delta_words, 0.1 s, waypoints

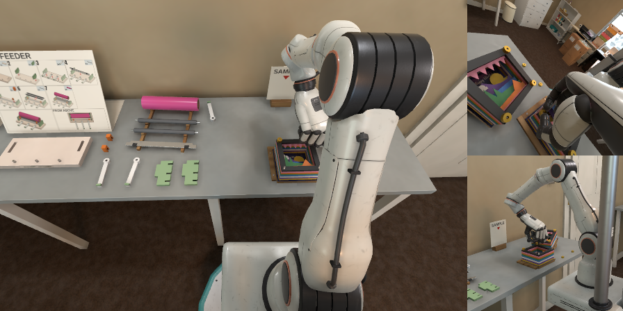R 270 611 503, 1 100 1, 44 0 -90, 0, tips 23 51 154, 26 82 156, 9 62 99, -15 58 87, -31 57 79. Base. Head 0 54. Camera 1473, 0 81 58, 100 0 0

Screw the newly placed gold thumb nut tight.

R right 1 down 3 away 2 cw 29 tipleft 1t501503499i500497498m500500500r500500501l501501499 B500500500 E502497
